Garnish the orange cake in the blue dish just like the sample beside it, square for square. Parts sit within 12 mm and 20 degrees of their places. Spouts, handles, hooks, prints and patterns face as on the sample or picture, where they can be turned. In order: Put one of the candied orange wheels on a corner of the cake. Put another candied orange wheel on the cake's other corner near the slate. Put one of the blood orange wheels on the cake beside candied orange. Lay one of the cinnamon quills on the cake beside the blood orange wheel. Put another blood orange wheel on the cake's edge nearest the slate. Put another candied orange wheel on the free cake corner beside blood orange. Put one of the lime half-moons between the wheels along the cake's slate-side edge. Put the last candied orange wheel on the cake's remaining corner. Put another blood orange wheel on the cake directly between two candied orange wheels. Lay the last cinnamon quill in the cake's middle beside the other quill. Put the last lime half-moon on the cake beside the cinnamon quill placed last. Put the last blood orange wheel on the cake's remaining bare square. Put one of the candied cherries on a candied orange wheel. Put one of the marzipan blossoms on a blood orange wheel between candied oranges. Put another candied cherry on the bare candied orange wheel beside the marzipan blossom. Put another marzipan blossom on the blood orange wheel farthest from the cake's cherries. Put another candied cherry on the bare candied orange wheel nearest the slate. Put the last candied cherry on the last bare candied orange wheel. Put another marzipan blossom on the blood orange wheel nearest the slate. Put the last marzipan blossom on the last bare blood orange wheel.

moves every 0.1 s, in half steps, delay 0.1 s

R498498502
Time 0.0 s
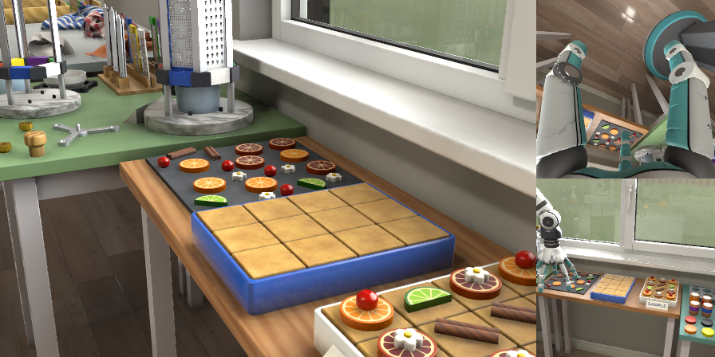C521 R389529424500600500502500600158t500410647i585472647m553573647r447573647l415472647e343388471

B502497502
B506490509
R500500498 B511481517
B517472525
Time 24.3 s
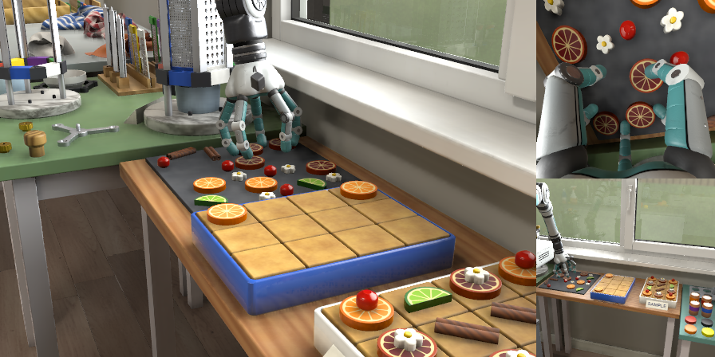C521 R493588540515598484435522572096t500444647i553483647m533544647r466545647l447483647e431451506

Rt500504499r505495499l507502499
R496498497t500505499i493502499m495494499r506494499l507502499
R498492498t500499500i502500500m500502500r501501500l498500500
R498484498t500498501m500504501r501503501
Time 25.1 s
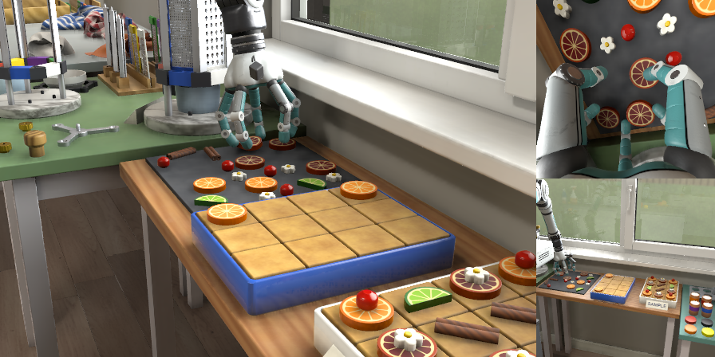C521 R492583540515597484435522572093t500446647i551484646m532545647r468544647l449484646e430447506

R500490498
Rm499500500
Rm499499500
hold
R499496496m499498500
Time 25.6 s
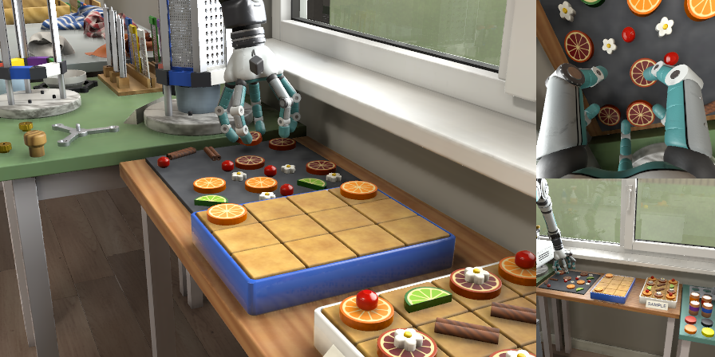C521 R492581540515597483435522572094t500446647i551484646m532545647r468544647l449484646e430445506

R498488484r501499499
R501480466500498500500
R502476440500496500500
R501476415500496500500m498499499
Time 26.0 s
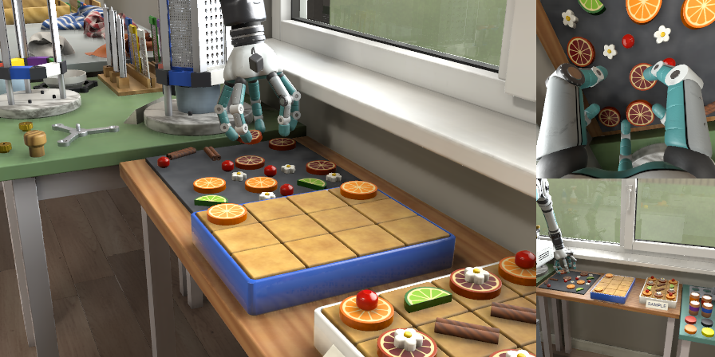C521 R492579537515597483434523572092t500446647i551484646m532544647r468544646l449484646e430442504

R501478399500496500500
R502480395500494500500r501500500
R502482393500494500500m499499500
R502484393498494500500
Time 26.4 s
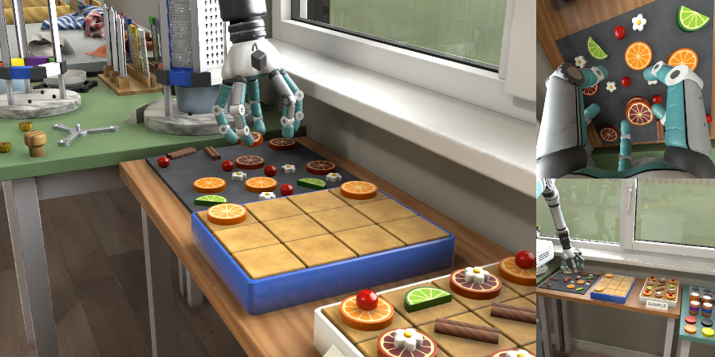C521 R493575517516597484431522569092t500446647i551484646m531543646r468544646l449484646e433431494

R502484393498496500500
R502484393500496500500m499500500
R502486393500494500500r501499500
R502486393500494500500r501499501
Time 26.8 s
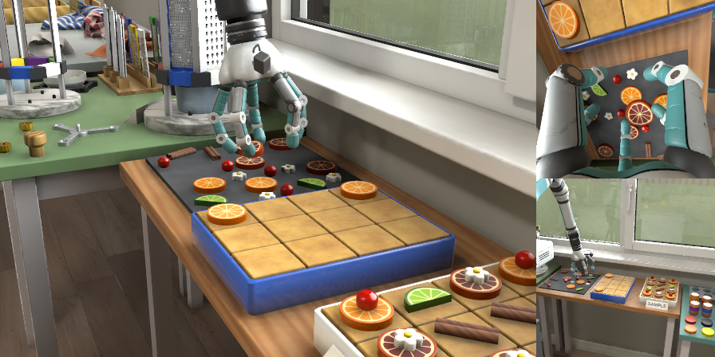C521 R494572493517597485429523566091t500446647i551484646m531543646r468544646l449484646e436423481

R502484393500494500500
R502484393498496500500
R504486394498496500500
R504488396500494500500r501500500
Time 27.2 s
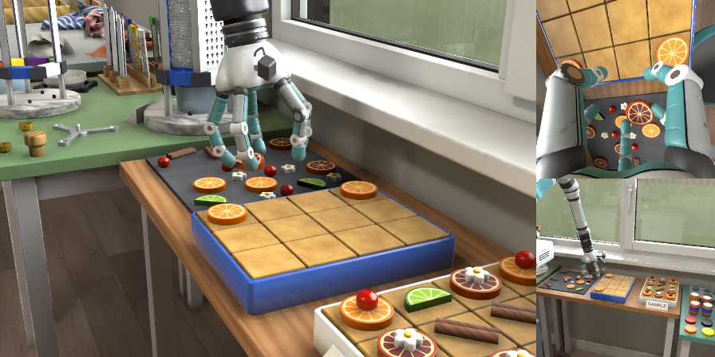C521 R494569470517597486426523563091t500446647i551484646m531543646r468543647l449484646e437418467

R502490397500494500500m500501501
R501494399498496500500
R502502407498496500500
R501510419500496500500
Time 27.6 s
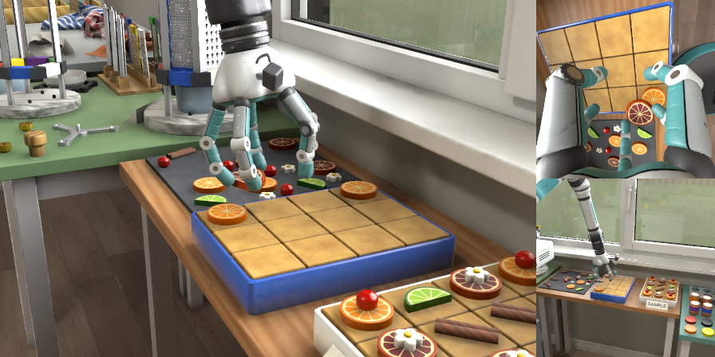C521 R495567447518597486423523560092t500446647i551484646m532544647r469543647l449484646e438415453

R500520436500496500500
R501528450
R500532470r501500499
R500530484m499499499
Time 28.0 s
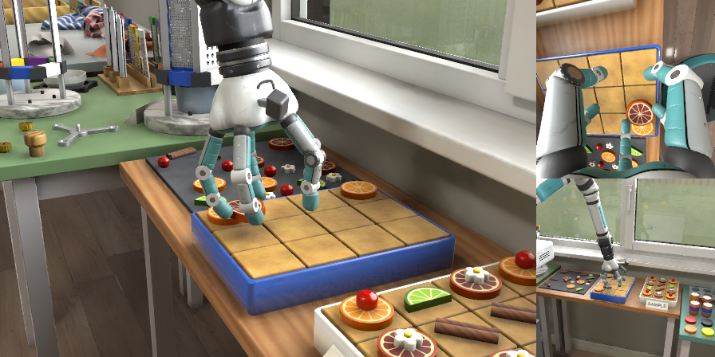C521 R496572432518597487422522558092t500446647i551484646m532544647r469543647l449484646e440419444

R499524494
R500516498t500499499i502499500m500501499r499502499l498499500
R502506498t500495499i505498500m502505499r497505500l495498500
R504500497t500492500i508497500m505509500r494509500l492497500
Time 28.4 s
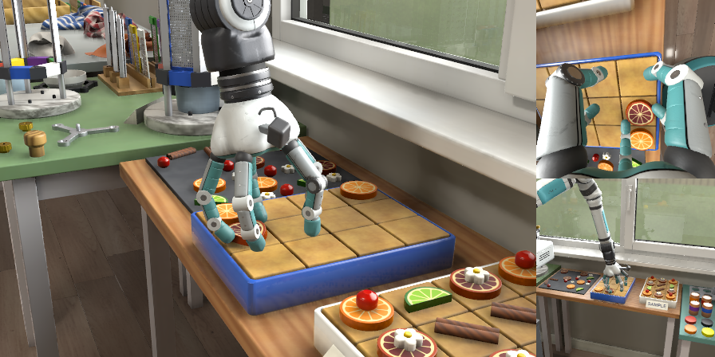C521 R496578430518597487422523558092t500446647i551484646m532544646r468544646l449484646e443424442

R503496496t500493500i507497500m505509500r494509500l492497500
Ri505498500m504504500r497504500l495498500
Rt500498500m501500500
hold
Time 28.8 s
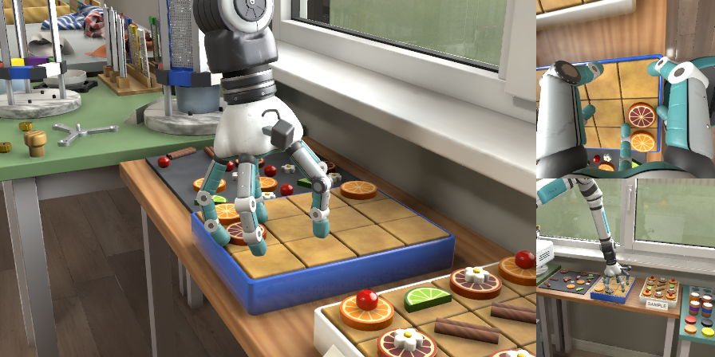C521 R497578430518597487422523558111t500438646i559481646m537552646r463552646l441481646e443424442

hold
hold
hold
R498500502
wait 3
R497480504
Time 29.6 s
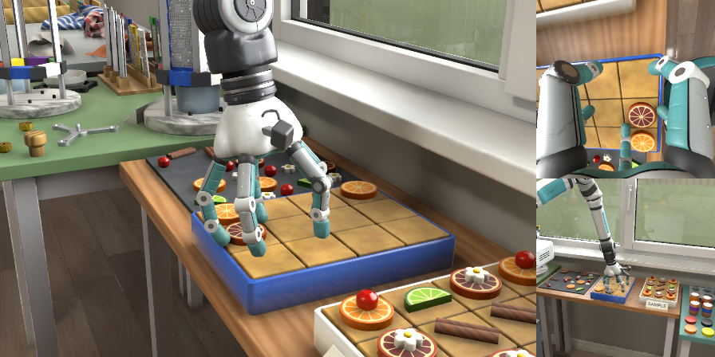C521 R497578430518597487422523558111t500437647i559481646m537551646r463552646l441481646e443424442

R494464513
R482468546
R473480579500502500500t500499500i502500500m501501500l498500500
R469490597500504500500t500495500i505499500m503504500r497503500l495498500
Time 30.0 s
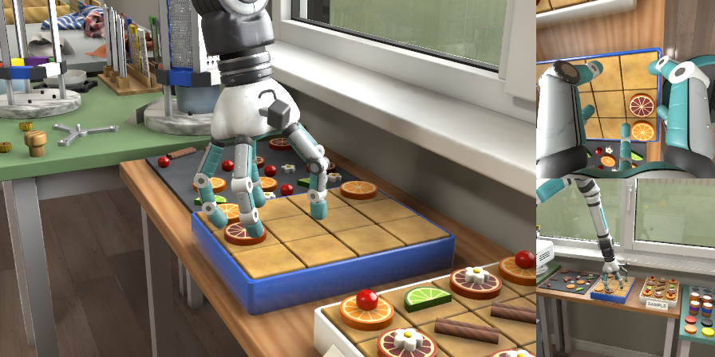C521 R495573434518597487422523558110t500437647i559481646m537551646r463552646l441481646e441419445

R464500602500504500500i505498500
R464504604500504500500
R464508602500504500500i502499500
R464510602500504500500l499500500
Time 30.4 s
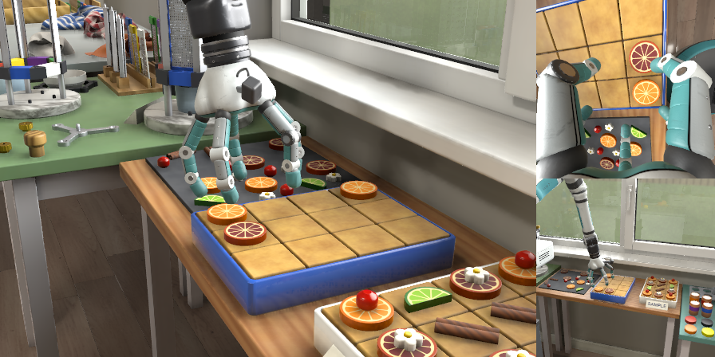C521 R488572457518597486423523560119t500433647i564479646m539554646r460554646l436479646e438417460

R464510602500504500500
R466510602500504500500
R467510600502504500500
R465510600502504500500
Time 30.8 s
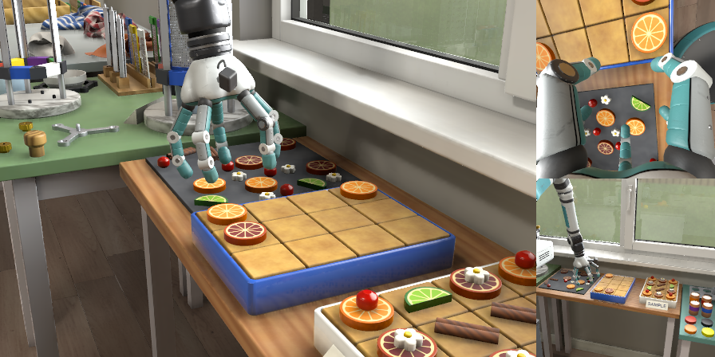C521 R481574480518597484426524562119t500432647i565479647m540555646r460555646l436479646e435419476

R467508600500504498500
R466508602500504498500
R466510602502504500500
R467510600502504500500
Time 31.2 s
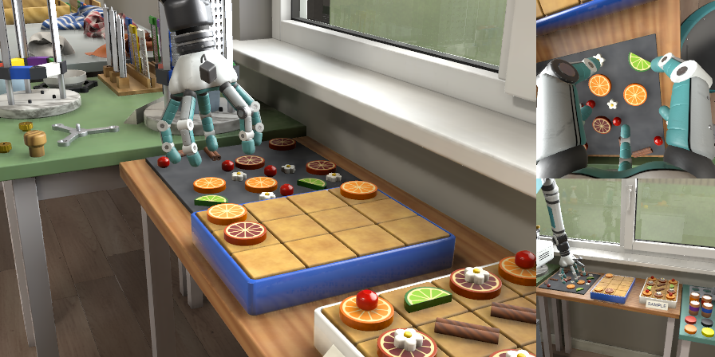C521 R474577503518597483428525565119t500432647i565479647m540555646r460555646l436479646e430422492

R467508598500504500500
R470508593500504500500
R473506583
R480504558502502500500
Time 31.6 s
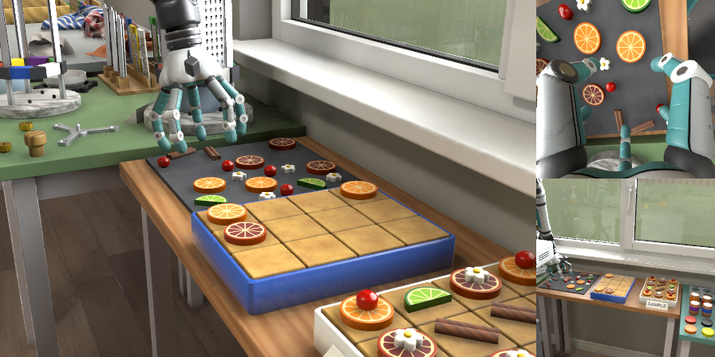C521 R467579525518597482430525567119t500432647i565479647m540555646r460555646l436479646e423427505

R487502535
R494500515
hold
hold
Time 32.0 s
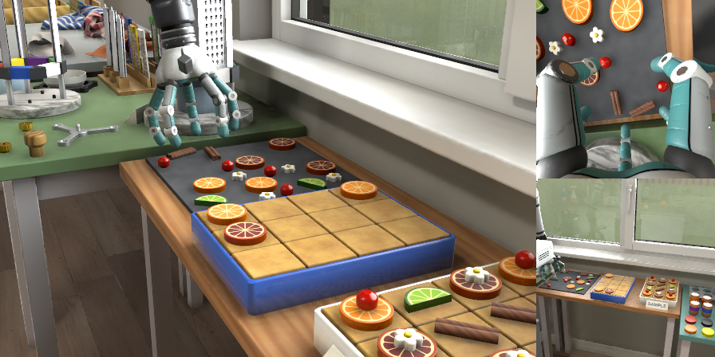C521 R464580535518597483431525568119t500432647i565479647m540555646r460555646l436479646e420430509

hold
R498498498
hold
R499498496
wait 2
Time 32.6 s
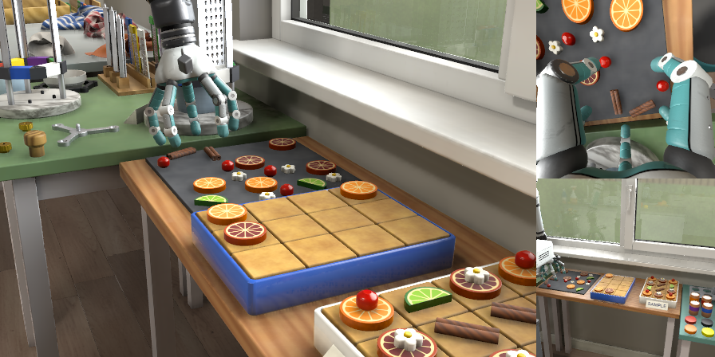C521 R464580535517597483431524568119t500432647i565479647m540555646r460555646l436479646e420429509

hold
R500510498
R501524496
R499528496
R498524498t500502500i498501500m499498500r502498500l502501500
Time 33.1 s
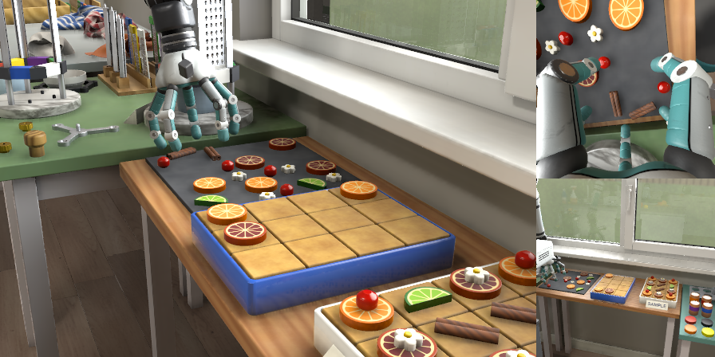C521 R464583534517597483431524568119t500432647i565479647m540555646r460555646l436479646e420432510

R500518498t500506500i495502500m497496500r504495500l505502500
R498512498t500505500
R496506499i495502500m497496500r504495500l505502500
R496502501t500502500i495502500m497496500r503496500l505502500
